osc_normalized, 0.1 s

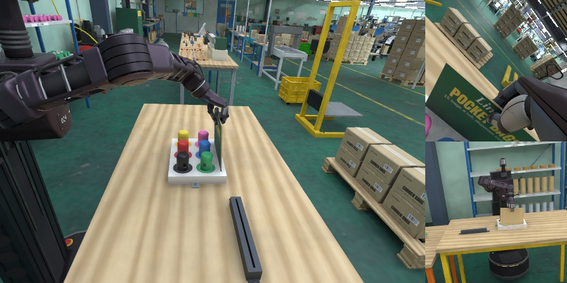R 601 -80 1019, 9 -10 -99, 98 -16 11, 0, tips 13 33 104, 20 43 105, 5 43 105, -8 35 48, -18 34 44. Base. Camera 368 -772 1343, 26 84 -48, 96 -26 7

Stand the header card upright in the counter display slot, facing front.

[0.008, -0.003, -0.001, 0.002, 0.012, 0.004, 1.00, 0.000, 0.000, 0.000, 0.000, 0.000, 0.000, 0.000, 0.000, 0.000, 0.000, 0.000, 0.000, 0.000, 0.000, 0.000, 0.000, 0.000, 0.000]
